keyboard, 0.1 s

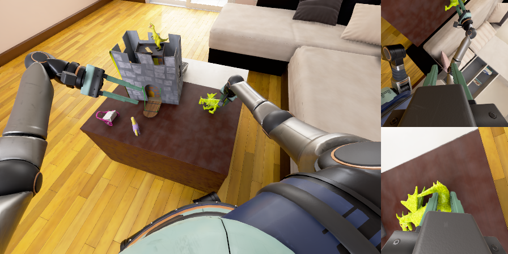R 185 646 632, -2 90 43, 74 30 -60, 24. L -169 348 366, 88 47 4, 31 -64 71, 30. Camera 1108, 0 82 58, 100 0 0

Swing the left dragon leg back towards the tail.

R> a5 r16 s7 k1 e1 x24
